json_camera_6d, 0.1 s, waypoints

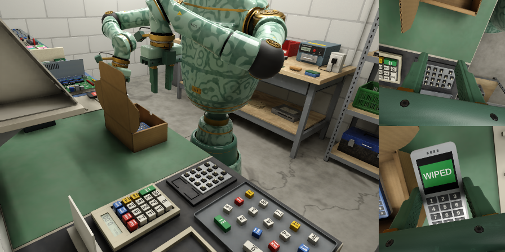R -309 -125 1052, -28 92 28, -66 -39 64, 57. L -82 -115 764, -6 88 48, 75 -27 60, 40. Base. Camera 504, 5 -88 -47
{"right": {"position": [-0.309, -0.125, 1.052], "rotation": [-0.694, 0.006, -0.720, -0.663, -0.393, 0.637], "gripper": 0.057}, "left": {"position": [-0.082, -0.115, 0.764], "rotation": [-0.654, -0.397, 0.644, 0.754, -0.275, 0.597], "gripper": 0.040}, "base": [0.000, 0.000, 0.000]}

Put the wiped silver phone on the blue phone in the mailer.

{"right": {"position": [-0.289, -0.114, 1.033], "rotation": [-0.687, 0.010, -0.727, -0.675, -0.380, 0.633], "gripper": 0.048}, "left": {"position": [-0.082, -0.115, 0.764], "rotation": [-0.658, -0.393, 0.642, 0.751, -0.276, 0.600], "gripper": 0.040}, "base": [0.000, 0.000, -0.001]}
